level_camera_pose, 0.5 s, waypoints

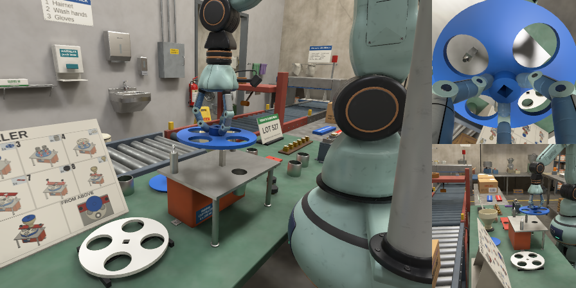R 6 144 605, 0 100 -1, -52 -1 -86, 33, tips 0 -23 146, 22 13 146, -21 12 146. Base. Camera 426, 1 30 95, 100 -2 0
R501536401500600499448499414033t500500500i500500500m500500500 B500500500

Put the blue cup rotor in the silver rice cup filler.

R506539418500600500446500416018t500522489i471484483m527484483
